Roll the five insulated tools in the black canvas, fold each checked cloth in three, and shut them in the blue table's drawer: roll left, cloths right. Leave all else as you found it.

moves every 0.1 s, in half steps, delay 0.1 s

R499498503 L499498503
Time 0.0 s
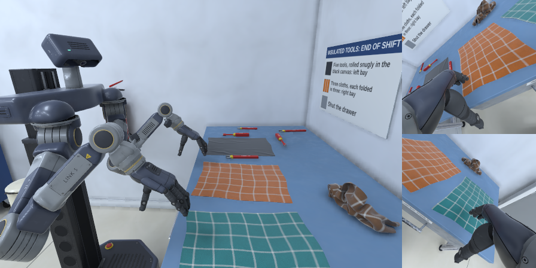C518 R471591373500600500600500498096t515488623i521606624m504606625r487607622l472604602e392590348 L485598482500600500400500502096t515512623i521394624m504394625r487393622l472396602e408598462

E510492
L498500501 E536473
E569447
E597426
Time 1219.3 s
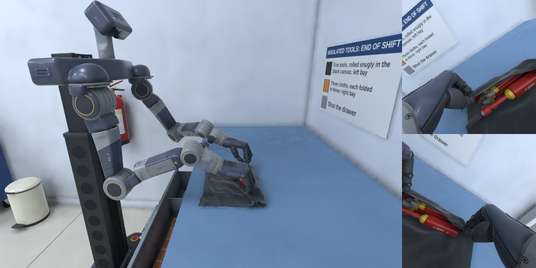C518 R535605416538592508592463491000t515542625i521552626m503550625r487547622l472549610e422600422 L545605465536592484408538509000t514460625i520449626m503449625r488453622l472451609e461589541

R494500503t502512495i499494497m501500499r500504500l499505500 L494502503t502487495i500506497m501500499r500496500l500496500
R492502501t501499498i499503499m500505500r500510501l499511501 L492502503t501499498i500495500m500495500r500491500l499490501
R490502501t500491499i499507499m500509500r500508500l500509500 L490502501t500507499i499492499m500491500r500485501l500490500
R490502501t500492500m500507500r500507500l501506500 L490502501500500502500t501507500i500494499m500494500r500493500
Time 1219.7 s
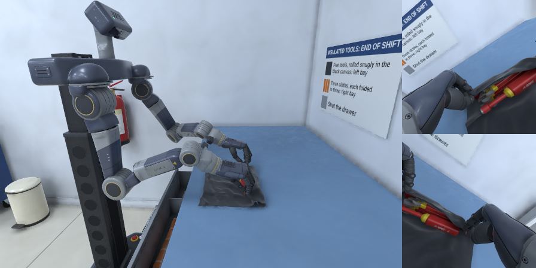C518 R534605417538592508592463491000t515541624i521554626m504554625r487554622l472557610e421600422 L544606466536592484408538509000t514459624i521445626m504445625r488446622l472444610e460590541

R488502501500500502500t500490501i500508500m500507501r500508499l501505499 L488502501500500504500t501509500i500493499m500494500r500494499l501494499
R488502501501500506500i500507501m500506501r500508500l500506499 L488502501501500506500t500507500i500494500m500495500r500496499l500493500
R486502501501500510500i500504500m500504500l500506500 L486502503501500510500t500504500
R484502502501500512500t500497500i500503500m500503500r500504500l500505500 L484500502501500512500t500503501i500497501m500497501r500496500l500496500
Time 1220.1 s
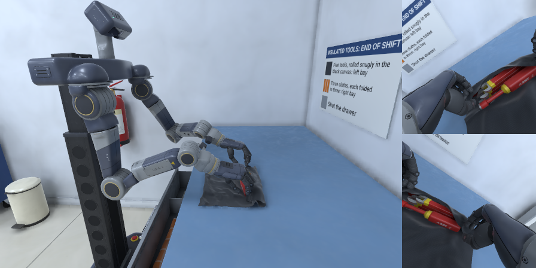C518 R532606417535593509594466491017t515531624i521563626m504563625r487563622l473564609e420601422 L541606466532593484406534510017t515469624i521437625m504437625r488437621l472435609e459590541

R484502502501500512500 L482500502501500512500m500498500
R484502502501500512500t500497500i500503500m500503500r500503500l500503500 L480500502501500512500t500503500i500498500m500497500r500497500l500497500
R484502502501500510500m500502500 L480500502501500510500i500498500
R484502502501500510500t500497500i500502500m500502500l500502500 L482502502501500510500t500502500i500498500m500498500r500498500l500498500
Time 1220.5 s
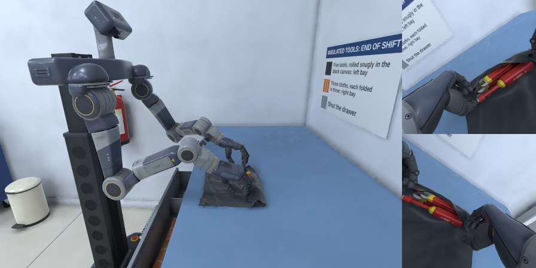C518 R528607417526596510596475490023t515528624i521566625m504566625r487567622l473569609e421600422 L537607466524596485404525510023t515472625i521434625m504434625r487434621l472432609e460590540

R486504501501500512500t500498500 L482504502501500512500
R488504501501500512500i500501500m500501500r500501500l500501500 L484502502501500512500t500502500i500499500m500499500r500499500l500499500
R490506503501500512500m500501500 L484504502501500512500t500501500i500499500m500499500r500499500l500499500
R490506503501500512500t500499500i500501500m500501500r500501500l500501500 L484506502501500512500t500501500i500499500m500499500r500499500l500498500
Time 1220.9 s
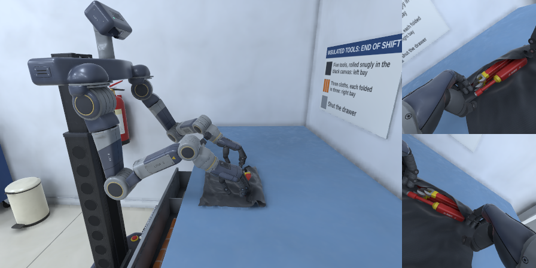C518 R526608417518598511598483490027t515526624i521568625m504568625r487568622l473570609e423600422 L534608466515598486402517510027t515474625i521433625m504432625r487432621l472430609e461589540

R490506503501500512500 L484506502501500510500i500499500m500499500l500499500
R490506501501500510500t500499500i500501500m500501500r500501500l500501500 L484504504501500510500t500501500i500499500m500499500r500499500l500499500
R490504501501500510500 L482502504501500512500i500499500
R488502501501500510500 L482500502501500510500e510492503
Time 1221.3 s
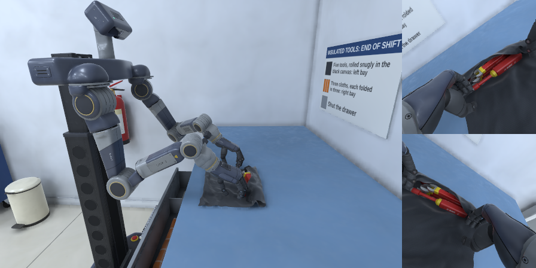C518 R523610418510599512599491490029t514525624i521569625m504569625r487569622l473571609e425600421 L530609467507599487401509510029t515475625i521431625m504431625r487431621l472429609e461589540

R486500501499500510500 L480500502501500508500
R484496502499500508500 L478496504501500508500
R482492502501500506500 L478494502501500508500
R484488502500500504500 L480488502501500506500
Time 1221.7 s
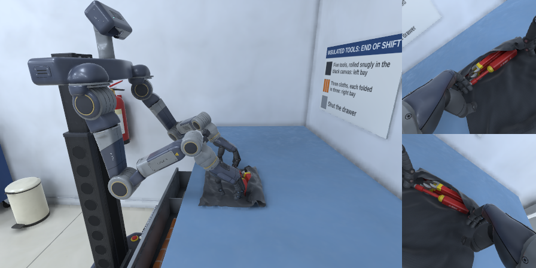C518 R520610418503599512599498490029t514525624i521569625m504569625r487569622l473571609e427599421 L526609467501599487401502510029t515475625i521431625m504431625r487430621l472429609e462588540

R486478501 L484478502
R488468503 L488470501
R490462503 L490466501
R492464501 L492468501
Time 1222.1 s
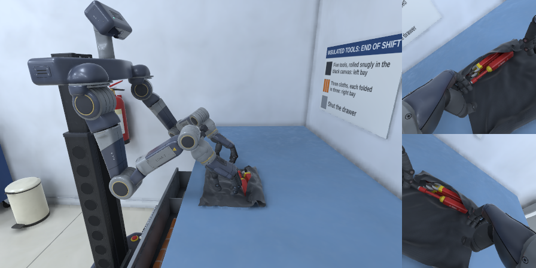C518 R518605418502599512599499490029t514525624i521569625m504569625r487569622l473571609e428599421 L523604468499599487400500510029t515475625i521431625m504431625r487430621l472429609e463588540

R494472501 L494474501
R496484500 L496484500
R496492500 L498492500
hold
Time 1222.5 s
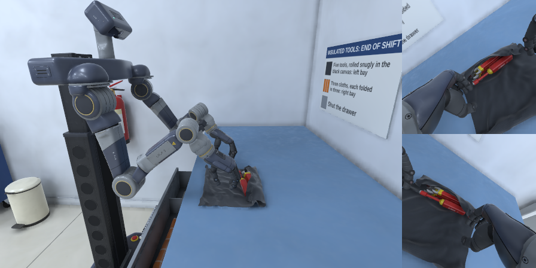C518 R517600418502599512599500490029t514525624i521569625m504569625r487569622l473571609e431598421 L522600468499599488400500510029t515475625i521431625m504431625r487430621l472429609e465586539

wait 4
L498500502
hold
hold
hold
R494498501500500502500 L505496493502500500500
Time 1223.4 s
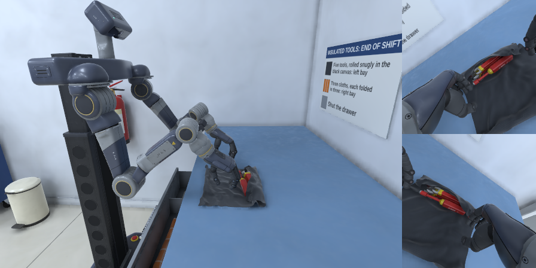C518 R517600418502599512599500490029t514525624i521569625m504569625r487569622l473571609e431598420 L522600468499599488400500510029t515475625i521431625m504431625r487430621l472429609e465586539

R490498499 L513492487t500498500i500501500r500501500l500501500
R484500498500500502500 L524488478504500500500t500499500m500501500
R478502496500500504500 L531484469m501500500r500502500l500502500
R474500497500500504500 L538482462504500498500t501495499i500503500m500502500r500502500l500502500
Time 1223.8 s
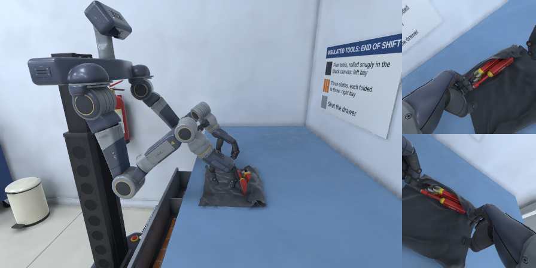C518 R515600418500599512599501490029t514525624i521569625m504569625r487569622l473571609e430599421 L525598465499599490400500510028t515474625i521432625m504431625r487431621l472429609e470583537

R472500497500500504500i500499500m500499500r500499500 L542484460506500497500t500497500i500503500m500503500r500503500l500503500
R474502497501500506500 L544486457506500499500t500496499m500501499
R480500496 L544492457504500502500t501491498i500505499m500502499r500502500l500502500e538456460
R481502496500500504500 L548496459504500502500t500499500i500501500m500501500
